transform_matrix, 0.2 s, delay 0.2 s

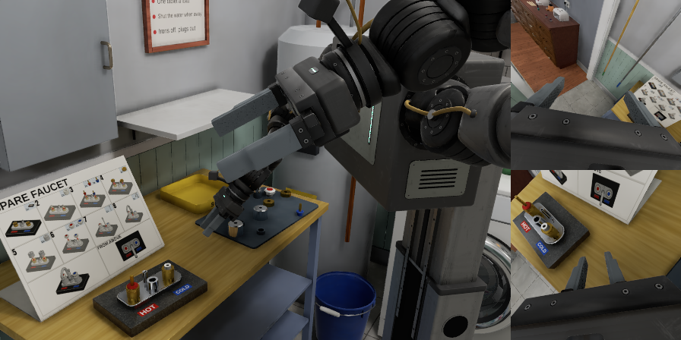R 411 -313 105, 65 5 -75, 8 -100 0, 32. L 449 418 608, 87 -7 -48, -6 -100 4, 110. Base. Camera 509 860 758, -18 -91 -37, -98 19 2
right matrix: 0.752 0.081 0.654 0.411 0.060 -0.997 0.054 -0.313 0.656 -0.002 -0.755 0.105; gripper: 0.032
left matrix: 0.484 -0.065 0.873 0.449 0.001 -0.997 -0.074 0.418 0.875 0.037 -0.483 0.608; gripper: 0.110
base: 0.000 0.000 0.000

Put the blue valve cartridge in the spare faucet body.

right matrix: 0.754 -0.027 0.657 0.331 -0.019 -1.000 -0.019 -0.385 0.657 0.002 -0.754 0.102
left matrix: 0.484 -0.064 0.872 0.449 0.001 -0.997 -0.074 0.419 0.875 0.037 -0.483 0.607
